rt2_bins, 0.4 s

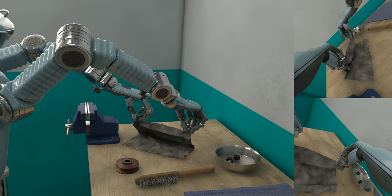R 491 -591 92, 1 0 -100, 96 -27 1, 0, tips 16 83 125, 24 91 128, 7 92 128, -11 90 122, -28 93 107. L 477 -394 92, 3 -3 -100, -56 83 -4, 0, tips 15 -80 126, 24 -93 127, 6 -93 127, -11 -90 123, -28 -93 107. Camera -475 -1027 500, 81 51 -27, 54 -84 3

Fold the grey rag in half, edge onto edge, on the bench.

0 94 130 99 128 128 128 255 128 128 128 128 128 128 128 128 128 128 128 128 128 128 128 93 129 100 140 137 132 255 128 128 128 128 128 128 128 128 128 128 128 128 128 128 128
